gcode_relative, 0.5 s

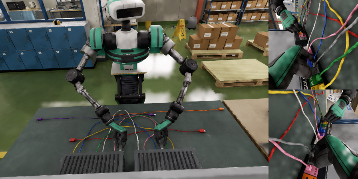R 590 -53 51, 70 -2 -72, 3 100 0, 3, tips 15 35 124, 15 60 125, 7 45 63, -10 43 56, -22 42 51. L 592 181 53, 71 3 -71, -3 100 2, 3, tips 15 -35 124, 15 -60 126, 7 -45 63, -10 -43 56, -22 -42 51. Base. Camera 1079 38 795, -81 0 -59, 2 100 -3

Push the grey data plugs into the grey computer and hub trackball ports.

T1 G91 G1 X6.0 Y0.7 Z-2.8 A-0.2 B-0.3 C1.1 S0.2
T1 M100 (thumb) -2.3 -15.5 8.4
T1 M100 (index) -3.2 13.9 8.4
T1 M100 (middle) 0.1 0.5 -0.9
T1 M100 (ring) -0.4 1.0 -0.6
T2 G91 G1 X5.3 Y-2.1 Z-3.1 A0.0 B0.0 C-0.9 S0.0
T2 M100 (thumb) -2.8 16.0 9.1
T2 M100 (index) -4.2 -15.8 9.9
T2 M100 (middle) 0.0 -1.0 -0.9
